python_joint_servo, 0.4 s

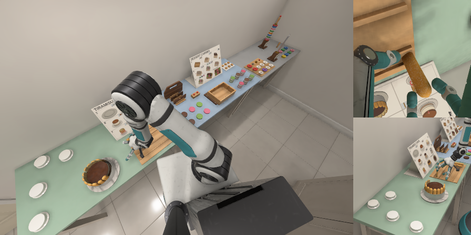R joints -47 42 132 -3 -34 4, 403 376 67, 42 49 -77, 55 54 64, 65, tips 0 -41 147, 112 -37 129, 24 33 146, -24 33 146, -109 -35 133. Torso joints 756. Base. Camera 8 167 888, 51 -17 -84, -31 -95 0
arm.servo_j([-0.815, 0.733, 2.303, -0.054, -0.591, 0.073])
arm.gripper.move(0.065)
arm.move_thumb(0.000, -0.041, 0.147)
arm.move_index(0.112, -0.037, 0.129)
arm.move_middle(0.024, 0.033, 0.146)
arm.move_ring(-0.024, 0.033, 0.146)
arm.move_little(-0.109, -0.035, 0.133)
torso.move(0.756)
base.move(0.000, 0.000, 0.000)

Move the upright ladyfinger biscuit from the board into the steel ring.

arm.servo_j([-0.826, 0.660, 2.061, 0.029, 0.118, -0.013])
arm.gripper.move(0.057)
arm.move_thumb(0.000, -0.035, 0.147)
arm.move_index(0.113, -0.036, 0.129)
arm.move_middle(0.021, 0.029, 0.146)
arm.move_ring(-0.021, 0.029, 0.146)
arm.move_little(-0.113, -0.036, 0.129)
